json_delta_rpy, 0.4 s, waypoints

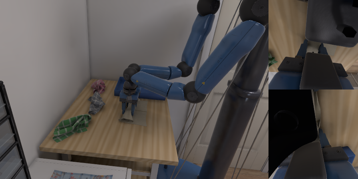R 455 -120 16, -1 1 -100, 98 -18 -1, 40. L 475 -5 32, 0 0 -100, -98 17 0, 40. Base. Camera 480 828 583, -3 -90 -44, -100 0 6

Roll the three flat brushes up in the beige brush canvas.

{"left": {"position": {"x": 0.1, "y": 0.3, "z": 2.2}, "grip": 0.32}, "base": {"forward": -0.1, "left": 0.0, "turn_left": 0.0}}
